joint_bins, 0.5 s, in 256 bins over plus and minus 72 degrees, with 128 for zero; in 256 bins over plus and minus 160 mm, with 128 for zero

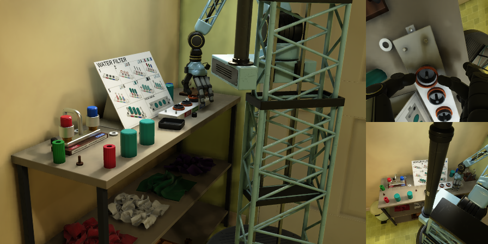R joints 6 47 33 125 -63 27 -127, 534 192 910, 0 0 -100, -91 -43 0, 47, tips 0 -37 159, 30 95 176, 0 34 161, -30 95 176. Torso joints 636. Camera -1373 762 1400, 92 -25 -30, -25 -97 3

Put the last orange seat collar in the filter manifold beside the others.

126 130 125 128 125 126 131 54 128 128 128 128 128 128 128 128 128 128 128 128 128
